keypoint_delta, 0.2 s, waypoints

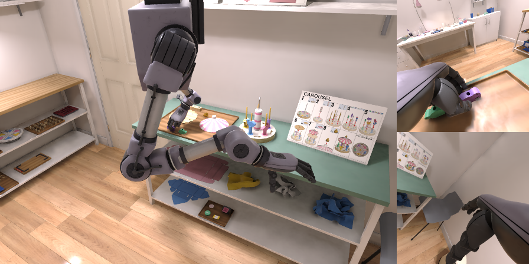R 266 579 629, 36 92 -12, 93 -35 12, 96, tips 15 -12 123, 26 105 124, 5 106 125, -16 106 122, -40 102 103. L -194 843 1467, -32 93 20, 51 -1 86, 28, tips 15 -26 124, 22 -69 125, 5 -68 125, -11 -40 66, -27 -38 59. Base. Camera 885, -2 52 85, 100 4 0

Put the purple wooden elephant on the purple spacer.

R500500500t500500500i500500500m500500500r500500500 L498505501497500494503500505t500495500i500504500m500505500r500500500l500500500 B500500500
